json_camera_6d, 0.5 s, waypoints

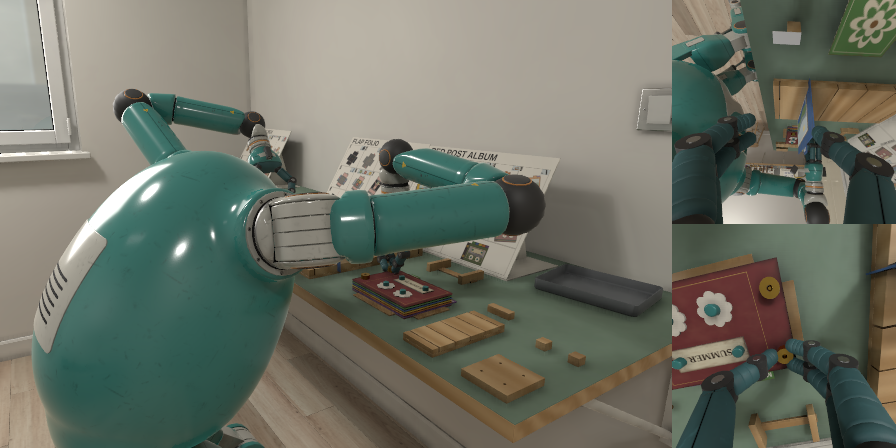R 122 89 1053, -1 97 25, -39 -23 89, 7, tips 0 -15 145, 12 10 146, -12 10 146. L -150 -65 1238, 34 88 -35, 85 -12 51, 62, tips 0 40 146, 12 -39 147, -12 -39 147. Base. Camera 378, 0 -97 -24
{"right": {"position": [0.122, 0.089, 1.053], "rotation": [-0.919, 0.091, -0.383, -0.394, -0.233, 0.889], "gripper": 0.007, "thumb": [0.000, -0.015, 0.145], "index": [0.012, 0.010, 0.146], "middle": [-0.012, 0.010, 0.146]}, "left": {"position": [-0.150, -0.065, 1.238], "rotation": [-0.409, 0.468, 0.784, 0.849, -0.120, 0.515], "gripper": 0.062, "thumb": [0.000, 0.040, 0.146], "index": [0.012, -0.039, 0.147], "middle": [-0.012, -0.039, 0.147]}, "base": [0.000, 0.000, 0.000]}

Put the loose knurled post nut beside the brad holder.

{"right": {"position": [0.122, 0.082, 1.051], "rotation": [-0.921, 0.091, -0.378, -0.389, -0.235, 0.891], "gripper": 0.000, "thumb": [0.000, -0.009, 0.143], "index": [0.012, 0.005, 0.144], "middle": [-0.012, 0.005, 0.145]}, "left": {"position": [-0.150, -0.065, 1.238], "rotation": [-0.409, 0.467, 0.784, 0.849, -0.120, 0.515], "gripper": 0.062, "thumb": [0.000, 0.040, 0.146], "index": [0.012, -0.039, 0.147], "middle": [-0.012, -0.039, 0.147]}, "base": [0.000, 0.000, 0.000]}
